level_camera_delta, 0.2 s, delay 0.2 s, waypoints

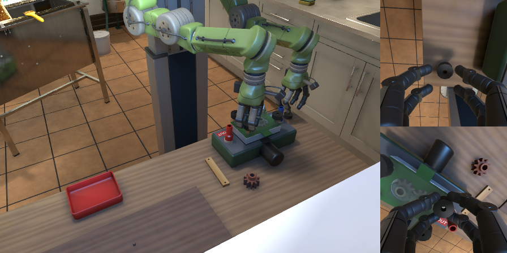R 160 553 714, 0 100 0, -45 0 -89, 10, tips 18 -12 146, 18 14 146, -18 12 145, -18 -14 146. L 355 633 922, 0 100 0, -88 0 -48, 34, tips 18 25 147, 18 -25 147, -18 -25 147, -18 25 147. Base. Camera 1548, -2 61 79, 100 3 0

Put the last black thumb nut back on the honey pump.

R500499500500500500490t500506498i500491496m500493497r500511496 L500500498500500500501t500501500i500500500m500500500r500500500 B500499500
